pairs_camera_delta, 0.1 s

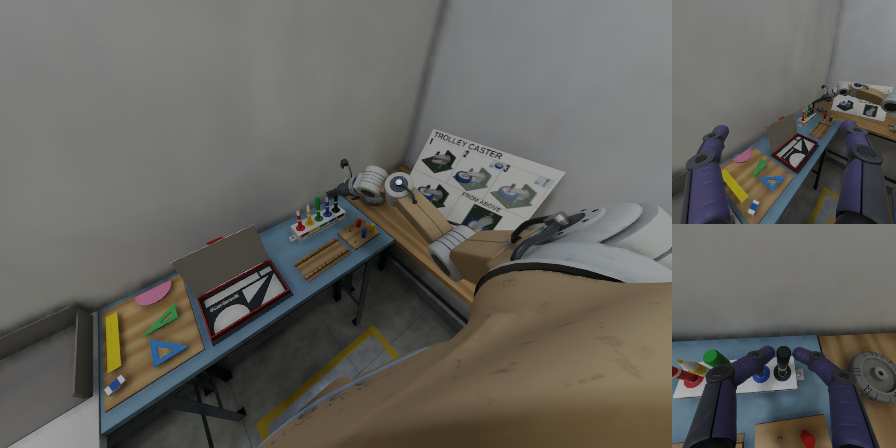R 2 -120 805, -40 -5 91, 86 -37 36, 20, tips 0 -19 146, 0 18 147. L -436 199 186, 26 -64 72, 96 13 -23, 126, tips 0 75 146, 0 -74 147. Base. Head -37 46. Camera 1500, 0 -69 -72

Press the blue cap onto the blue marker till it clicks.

R: position x=+10 y=+1 z=-20 rotation rx=+0.0 ry=+0.7 rz=+0.7 grip=+4 thumb thumb_x=+0 thumb_y=-2 thumb_z=+0 index index_x=+0 index_y=+2 index_z=+0 | L: position x=+0 y=+0 z=+0 rotation rx=+0.0 ry=-0.1 rz=+0.1 | base forward=+0 left=+0 turn_left=+0.0 | head pan=+0.1 tilt=-0.1
